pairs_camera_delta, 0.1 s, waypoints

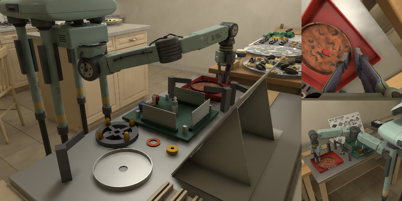R 366 -106 1221, 2 92 40, 99 -7 13, 15. Base. Camera 445, -2 -92 -40

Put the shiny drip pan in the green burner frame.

position x=-4 y=-43 z=-24 rotation rx=+0.1 ry=+0.5 rz=+0.1 | base forward=+0 left=+0 turn_left=+0.0
